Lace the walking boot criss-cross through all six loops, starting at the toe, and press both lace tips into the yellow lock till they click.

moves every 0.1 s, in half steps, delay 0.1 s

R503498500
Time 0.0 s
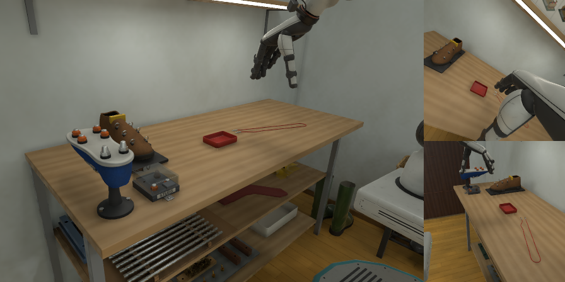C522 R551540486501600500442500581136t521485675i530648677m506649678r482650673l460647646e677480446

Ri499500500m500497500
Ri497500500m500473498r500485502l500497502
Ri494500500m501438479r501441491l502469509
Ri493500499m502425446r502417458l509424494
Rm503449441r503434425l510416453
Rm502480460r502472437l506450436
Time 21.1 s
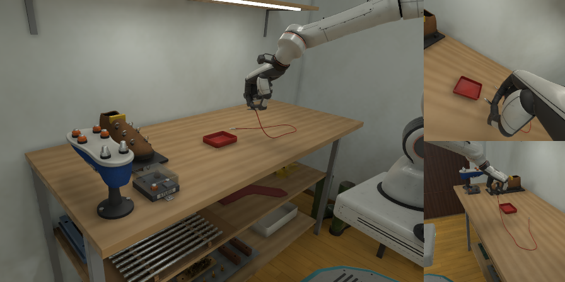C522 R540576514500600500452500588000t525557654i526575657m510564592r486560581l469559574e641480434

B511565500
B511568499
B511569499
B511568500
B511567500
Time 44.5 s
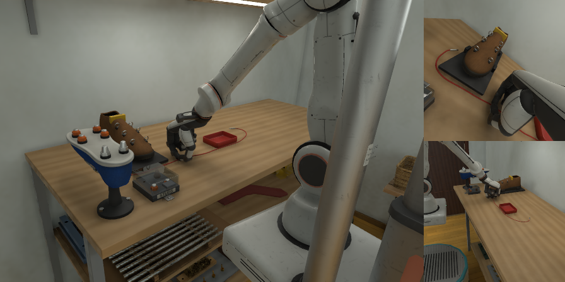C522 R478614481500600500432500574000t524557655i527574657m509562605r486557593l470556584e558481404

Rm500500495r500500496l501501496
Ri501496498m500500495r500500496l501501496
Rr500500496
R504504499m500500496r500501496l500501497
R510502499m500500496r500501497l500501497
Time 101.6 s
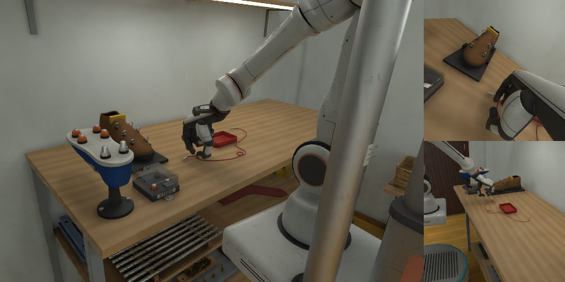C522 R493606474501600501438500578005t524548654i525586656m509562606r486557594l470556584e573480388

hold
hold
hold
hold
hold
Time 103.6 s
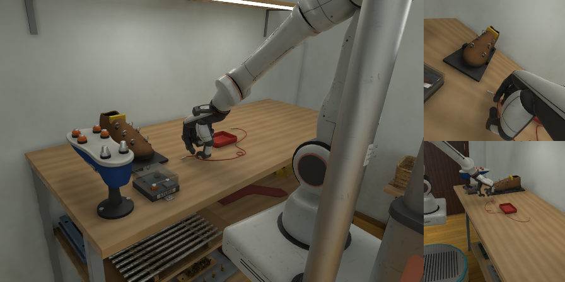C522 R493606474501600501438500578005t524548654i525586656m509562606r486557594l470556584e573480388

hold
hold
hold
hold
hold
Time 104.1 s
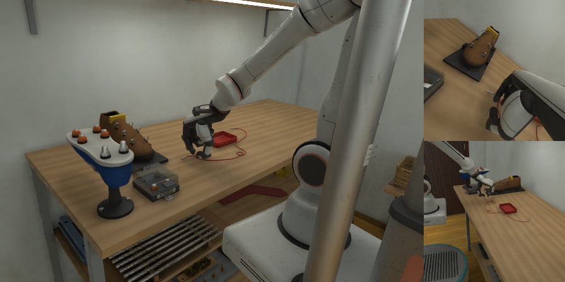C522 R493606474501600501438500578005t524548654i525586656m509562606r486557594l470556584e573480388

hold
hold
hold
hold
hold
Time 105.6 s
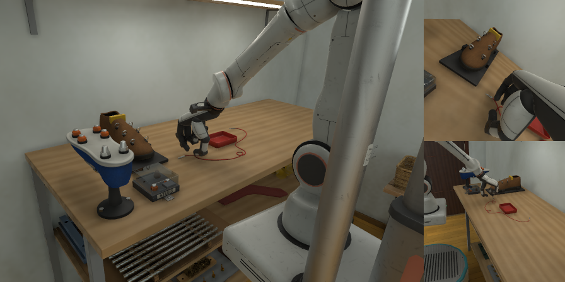C522 R487607482502600500431502572015t524541654i524592657m509562606r486557594l470556584e564480398

R488498516503494503500
R495498507
hold
hold
hold
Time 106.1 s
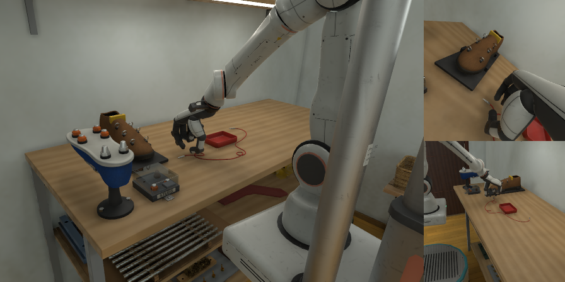C522 R485607485501600501428500569015t524541654i524592657m509562606r486557594l470556584e563480400

hold
hold
hold
hold
hold
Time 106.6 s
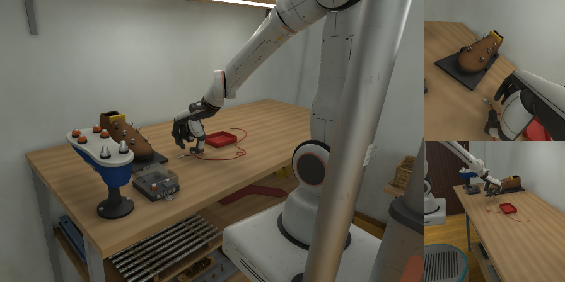C522 R485607485501600501428500569015t524541654i524592657m509562606r486557594l470556584e563480400

hold
hold
hold
hold
hold
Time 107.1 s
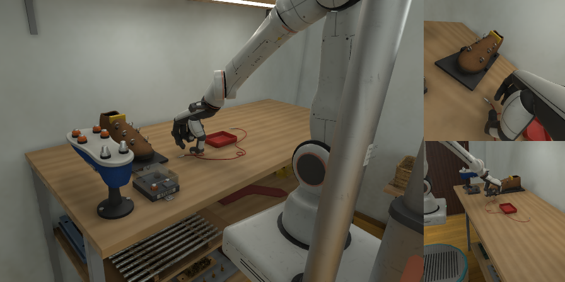C522 R485607485501600501428500569015t524541654i524592657m509562606r486557594l470556584e563480400

hold
hold
hold
hold
hold
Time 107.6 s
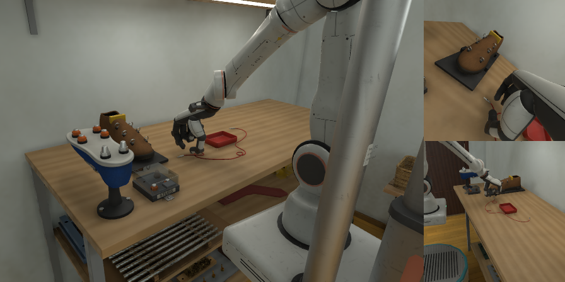C522 R485607485501600501428500569015t524541654i524592657m509562606r486557594l470556584e563480400

hold
hold
hold
hold
R497504506500502500500
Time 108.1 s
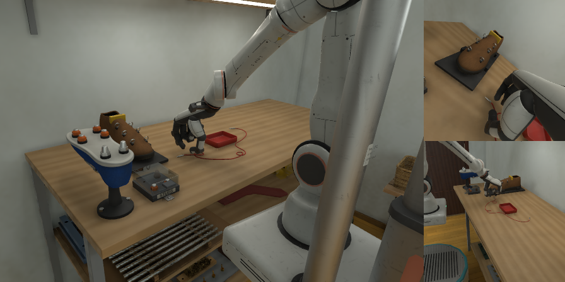C522 R485607485501600501428500569015t524541654i524592657m509562606r486557594l470556584e563480400

R494508511500506500500
R488516516500508500500
R483522520500512500500
R485526519500510500500
R489522512500508500500
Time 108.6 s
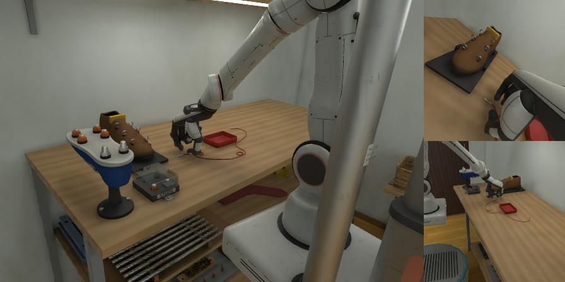C522 R482612489501600500433501574015t524541654i524592657m509562606r486557594l470556584e557481406

R495514507
R501508501
hold
R504504499i500501501
hold
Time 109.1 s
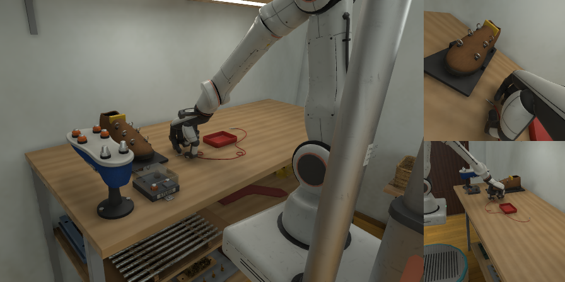C522 R480614490501600500435500576014t524541654i525592656m509562606r486557594l470556584e556482408

hold
Ri499502501
hold
Ri499502502
hold
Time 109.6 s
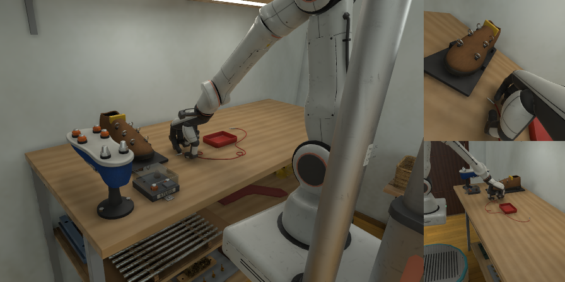C522 R480614490500600500435500576015t524541654i525592655m509562606r486557594l470556584e556482408

hold
hold
R503504500
Ri499503502
hold
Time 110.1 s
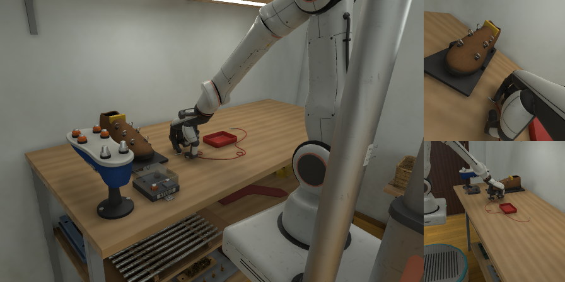C522 R480614491500600500435500576014t524541654i525591656m509562606r486557594l470556584e556482408

hold
hold
hold
Ri499504503
hold
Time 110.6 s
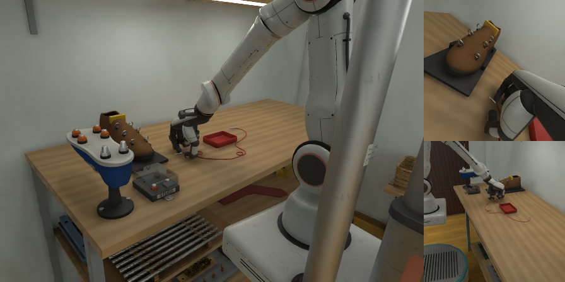C522 R480614490500600500435500576014t524541654i524592656m509562606r486557594l470556584e556482408

hold
hold
hold
hold
Ri499505503
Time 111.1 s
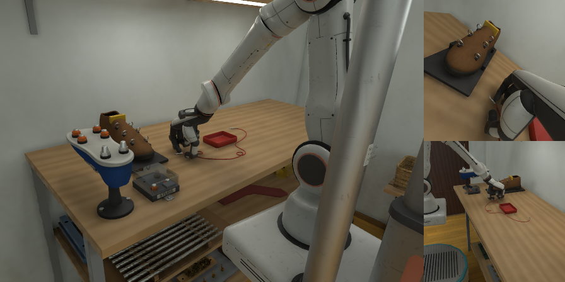C522 R480614490500600500435500576014t524541654i524592656m509562606r486557594l470556584e556482408

hold
hold
hold
hold
hold
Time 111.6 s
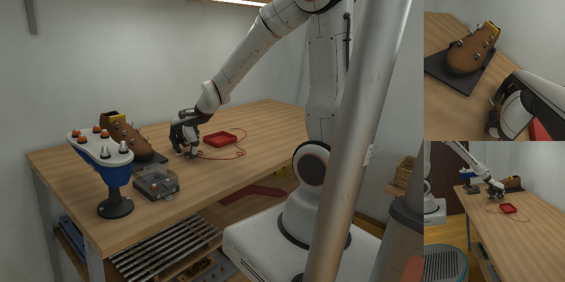C522 R480614490500600500435500576015t524541654i525592656m509562606r486557594l470556584e556482408

hold
hold
Ri498506503
hold
hold
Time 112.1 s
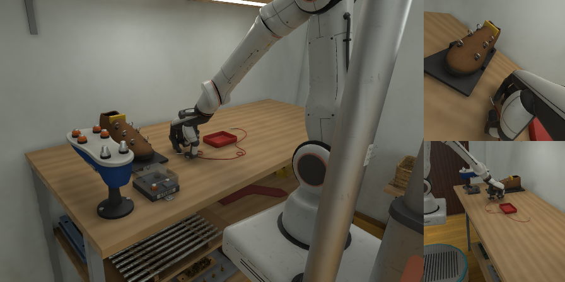C522 R480614490500600500435500576015t524541654i524592656m509562606r486557594l470556584e556482408

hold
hold
hold
hold
hold
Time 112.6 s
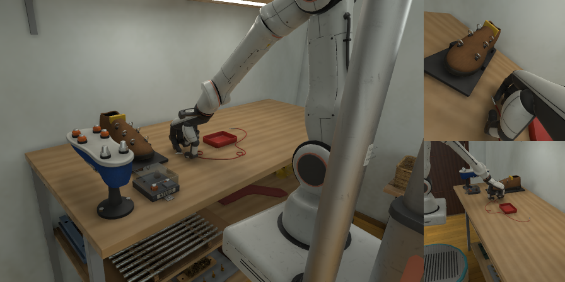C522 R480614490500600500435500576015t524541654i524592656m509562606r486557594l470556584e556482408

hold
hold
Ri498505503
R503504503499502499500t500505500i500496501
R503504503499506499500
R503504506497510497500i500495500
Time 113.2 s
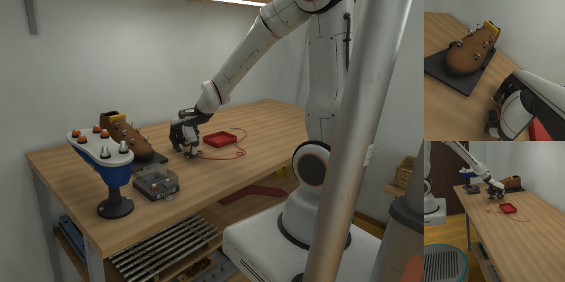C522 R480614491500600500436500577011t524544654i525590657m509562606r486557594l470556584e556482408

R503504506497514497500t500502500i500495500
R504502507497516497500t500502500i500496500
R504500507499518499500t500502500
R504498510500518500500t500503500i500499501
R502498509503516500500t500500499i500499500m500500499r500500499
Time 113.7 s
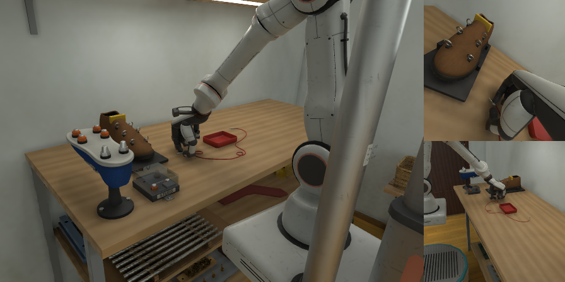C522 R480614492501600498447502585004t524547654i526583656m509562606r486557594l470556584e554482409

R501498507503514500500t501502499i501497499m500500496r500500496l500500497
R501498504503510500500t501502499m500499495l501500496
R501498504503506500500i500498499m500500495r500500496l501501496
R501500501t500500501i499503501m500500503r500500503l500500503
Rm500500503r500500503l500500503
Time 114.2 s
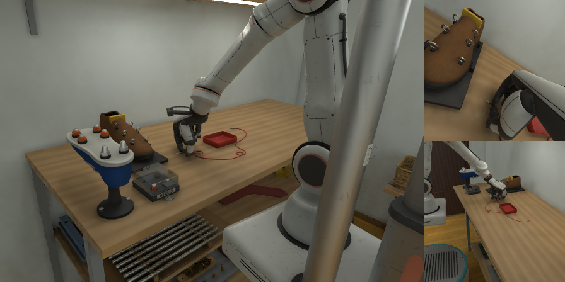C522 R480614494501600500456500590000t525550653i526581655m509561600r486557590l470556580e553482409

Rm500500503r500500503
Ri500501501m499501502l500499501
hold
hold
R501502499m500500501
R501506499i499500501
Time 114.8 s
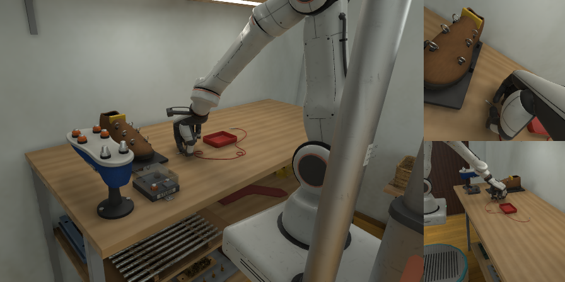C522 R480614494501600500456500590002t525549654i526583656m508562605r486557593l469555584e553482409

hold
Ri499501502
hold
Rt499501500
R501504499500502500500
R504502499500510500500
R506498497500518500500
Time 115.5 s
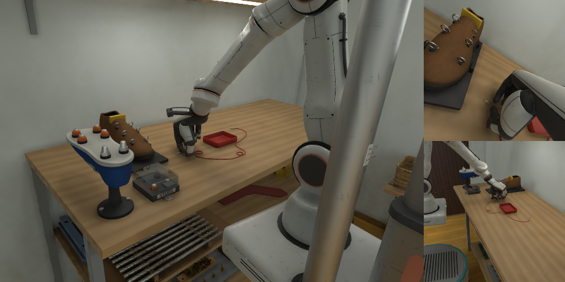C522 R480614494500600501457499590001t524550654i526583656m509562605r486557593l469555584e553482409

R504498499500514500500i500502502m499500500
Ri500502502
hold
Rt501502500i501497500
Rt500505500i501494500
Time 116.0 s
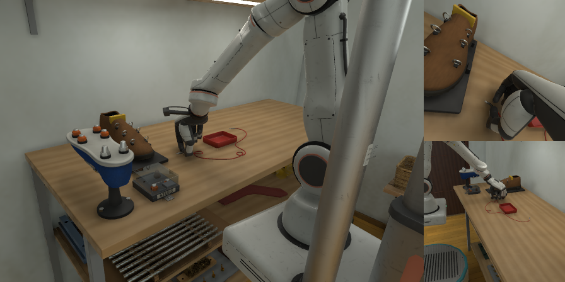C522 R481614494500600501464499593000t524551654i526583657m508562605r486557593l469555584e553482409

hold
Rt500504500i501494499
Rt500499500i500499499
Rt500501499i500497498m500500498r500501498l501501499
Rt500502498i500497498m500500495r500500496l501501496
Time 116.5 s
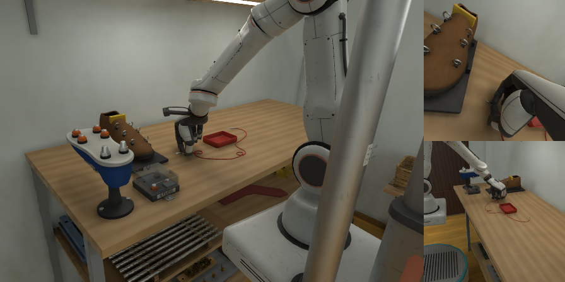C522 R481614494500600501464500593000t524555654i527576656m508562605r486557593l470555584e553482409

Ri500497499r500500496
Rt501503499m501500495r500500496l501501496
Rm501500496r500500496l501501497
Rm501500496r500501496l500501497
R503496500m500500496r500501496l500501497
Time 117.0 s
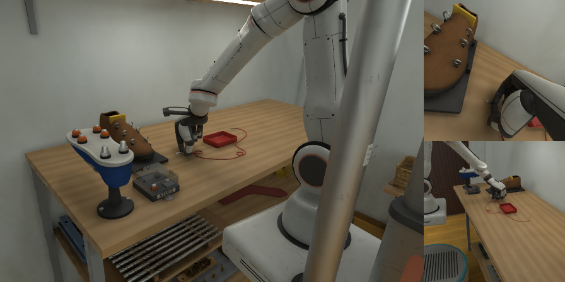C522 R481614494500600501464500593000t524555654i527575656m509562597r486557586l470557578e553482409

R501484499m500500496r499501497l500501497
R501470499
R501462499m500501498r499502498l500501498
R501464499
R501478499499500499500
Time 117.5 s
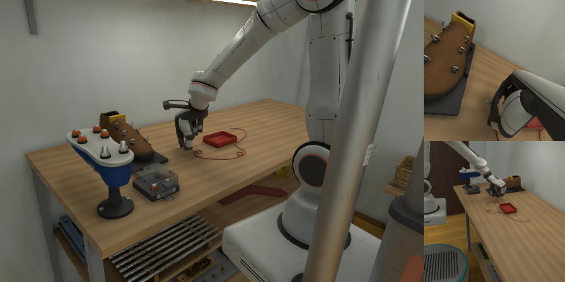C522 R481607494500600501464499593000t524555654i527575656m509563592r486559582l469559574e557481405

hold
hold
R500504500
R501510501
R503520500
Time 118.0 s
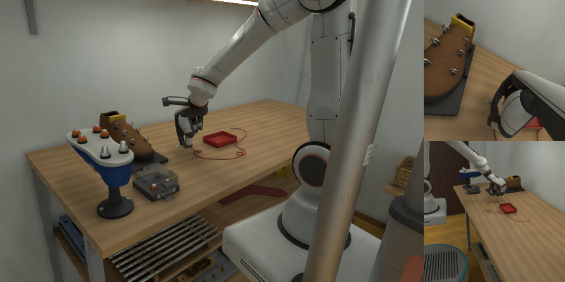C522 R481607494501600500464500593000t524555654i527575656m509563592r486559582l469559574e556481406

R503528500
R501528499
R501522499
R501514499
R501508501t500502499
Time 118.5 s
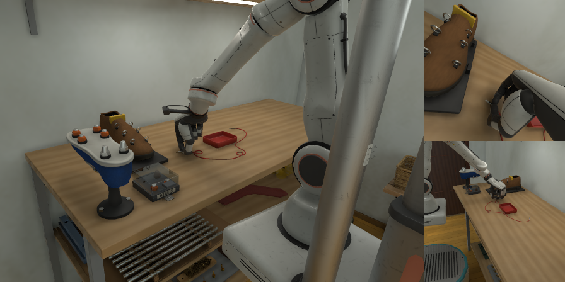C522 R481614494501600500464500593000t524555654i527575656m509563592r486559582l469559574e553482409

R501502501t500501500i500499500
Rt500499500i500501500
Rt500498500i500502500
Rt500497500i500503500
Rt500497500i499503500
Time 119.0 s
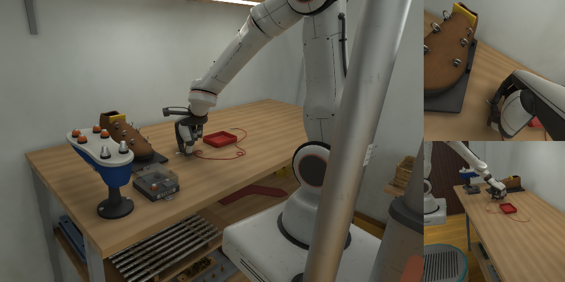C522 R481615494501600500464500593000t524553654i527577655m509563592r486559582l469559574e553483409

hold
hold
Ri500502501
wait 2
R503498500t500501500
R506496500t500503501i499500502m500499513r501498512l500496511
Rt500505500i499497501
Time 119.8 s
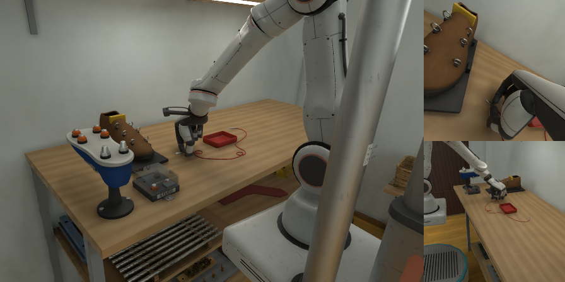C522 R481614494501600500464500593000t524553654i526580656m509562596r486558585l469557577e553482409

Rt500505500i500496500m500500510l500498508
Rt500504500i500495500r499500502l501500502
R501496499t500504500i500496500
R501486499t500500499i500498499l501501499
R500476500t501504498i501495497m500500496r500500496l501501497
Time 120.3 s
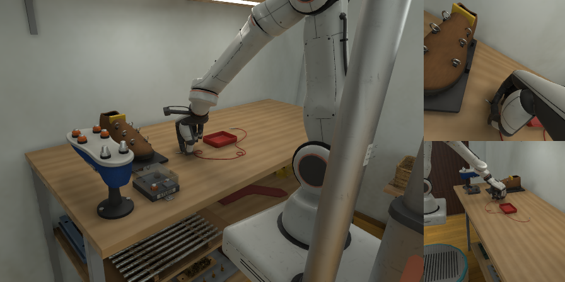C522 R481613494501600500464500593000t524557655i526576657m509561605r486557594l470555585e554482408

R500470500t501503498i501496498l501501496
R501474499m500500495r500500496l501501496
R501482499m500500495r500500496l500501496
Rt500502499i500498499r500501496
Rm500501497
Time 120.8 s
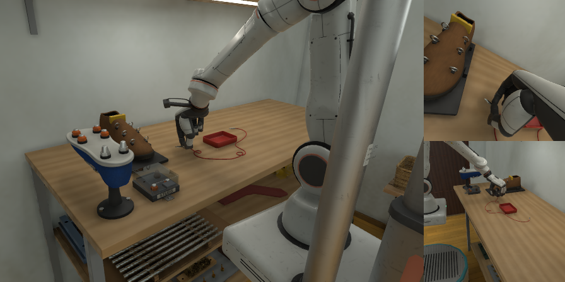C522 R481608494501600500464500593000t524557654i527575657m509562597r486558586l469557578e556481405

hold
R501498499
R499492493500502500500
R495482486501506499500
R488468475502510496500
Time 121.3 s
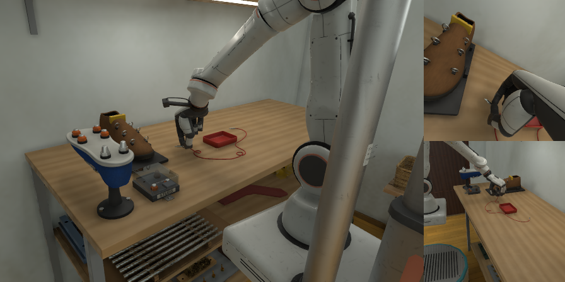C522 R481606493501600501466500594000t524557654i526575657m509563596r486558586l469557578e557481404

R485456465502512493500
R482450459502514493500
R481448458502516493500t501503499i501497499r500501499
R481448455502518493500m500500499r500501498l501500499
R481446455500518494500t501504498i501497498m500500498l500501498
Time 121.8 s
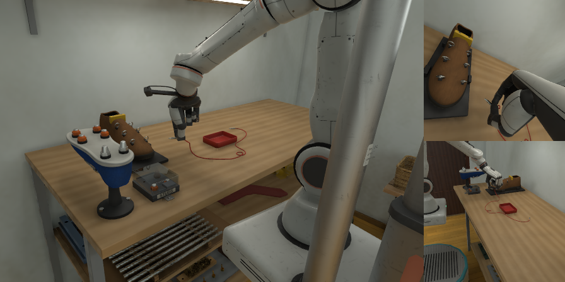C522 R476593483507600504480498598000t525557655i527575657m509563596r486559585l470557578e560480399

R481444455500520497500m500500497r499501497l500501497
R479442457500522497500
R478442458499524499500t500504498m500500498r500501498
R478438458500528500500
R481438458499530501500
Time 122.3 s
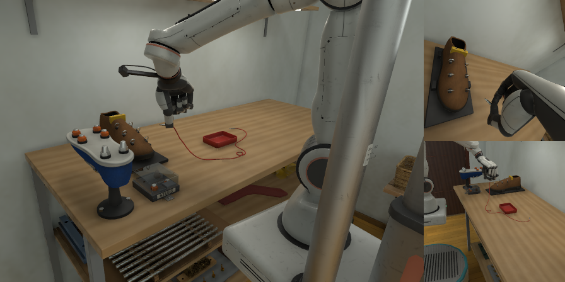C522 R470577471508600504503496600000t525557655i527575657m510563592r486560582l469558575e560480397

R481438458497530503500
R481440458497532503500
R481438458497534506500
R481446461495534507500
R485462468497532506500
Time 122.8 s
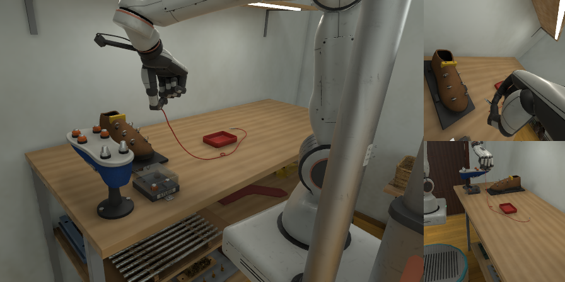C522 R464560459503600502534497594000t525557655i527575657m510563592r486560582l469558575e555481397

R491492478497528503500
R496520487497522503500
R500542497496518501500
R504554502497516500500
R504556504500514500500
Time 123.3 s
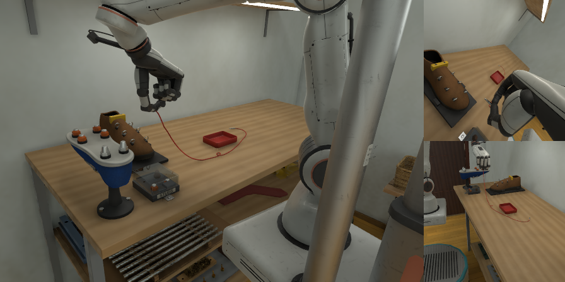C522 R463567456501600500553500585000t525557655i527575657m510563592r486560582l469558575e548482399

R506552503500512500500
R504536502500510500500
R504522502500506500500i500497499
R503510500
Rt500503499i500498499m500500501r500500501
